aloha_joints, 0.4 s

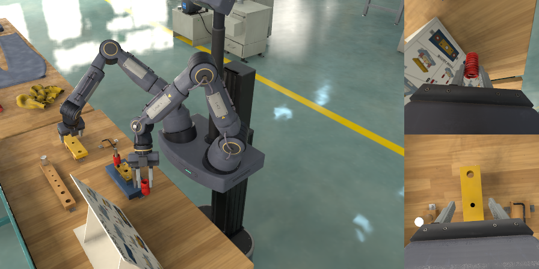R joints 44 40 34 95 -79 68 -58, 461 -471 95, -4 -45 -89, -100 7 0, 78. L joints -51 36 -19 113 -44 52 118, 416 93 166, 27 37 -89, -81 59 0, 31. Torso joints 577. Base. Camera 911 948 1087, -55 -60 -58, -75 66 2
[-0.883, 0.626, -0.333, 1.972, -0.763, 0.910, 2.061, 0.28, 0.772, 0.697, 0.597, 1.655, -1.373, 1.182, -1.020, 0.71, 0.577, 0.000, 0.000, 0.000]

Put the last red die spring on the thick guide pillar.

[-1.003, 0.633, -0.181, 1.861, -0.722, 1.037, 1.972, 0.00, 0.772, 0.698, 0.597, 1.656, -1.374, 1.181, -1.019, 0.71, 0.578, 0.000, 0.000, 0.000]
